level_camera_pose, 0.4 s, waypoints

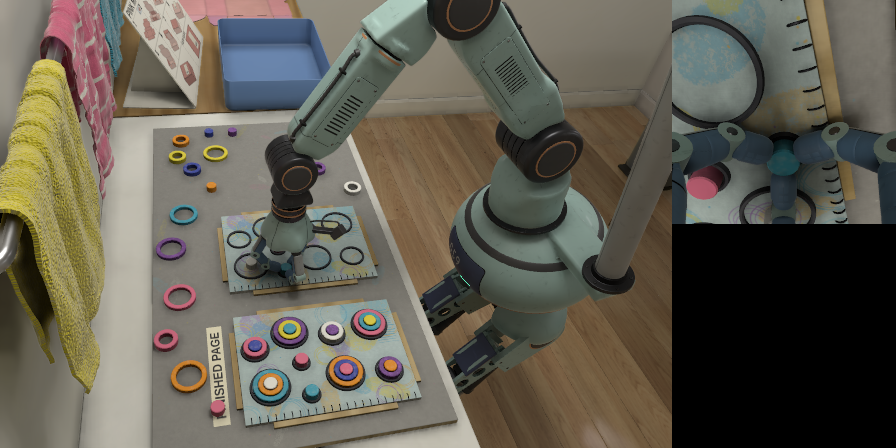R -22 817 736, 0 100 -1, -55 -1 -84, 17, tips 0 -17 132, 14 8 132, -14 8 132. Base. Camera 839, 6 68 73, 100 -9 0
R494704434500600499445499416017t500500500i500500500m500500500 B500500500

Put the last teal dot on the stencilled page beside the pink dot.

R494704434500600499445499416022t500496500i503502500m497502500
